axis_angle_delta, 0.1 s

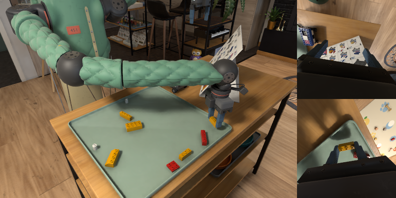R 904 228 49, 0 0 -100, 94 -34 0, 47. L 438 600 300, 0 0 -100, 0 100 0, 110. Base. Camera 1260 -322 558, -69 46 -55, 57 82 -3

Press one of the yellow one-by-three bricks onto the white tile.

right position: -4.7 0.8 1.7; rotation: -0.02 0.03 1.00 3.2; gripper: 3.7
left position: 0.0 0.0 0.0
base: 0.0 0.0 0.0
